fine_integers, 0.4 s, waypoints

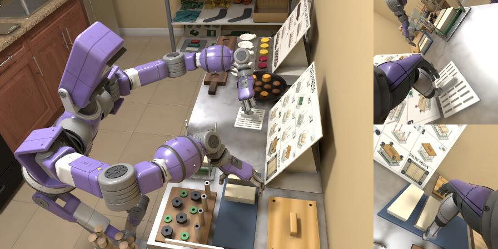R 640 -73 67, -1 0 -100, 100 -2 -1, 96, tips 15 -18 120, 21 111 121, 4 112 122, -13 113 119. L 637 344 60, 34 -2 -94, 6 100 0, 26, tips 15 -26 124, 24 -67 125, 6 -67 125, -10 -40 66. Base. Camera 705 -759 936, -24 72 -65, 97 23 -10
64038,-7318,6699,-22388,-22027,101,9600,1512,-1784,11970,2098,11108,12092,430,11160,12196,-1283,11255,11858,63716,34433,5959,800,27905,-191,2629,1476,-2574,12392,2374,-6705,12504,583,-6701,12539,-978,-4037,6560,0,0,0

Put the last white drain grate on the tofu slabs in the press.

64031,-7320,6719,-22417,-22031,54,9600,1513,-1772,11974,2092,11026,12135,436,11089,12269,-1276,11194,11898,63623,34554,3547,764,27915,-164,2638,1471,-2568,12390,2377,-6711,12502,585,-6694,12541,-976,-4019,6552,1,2,0
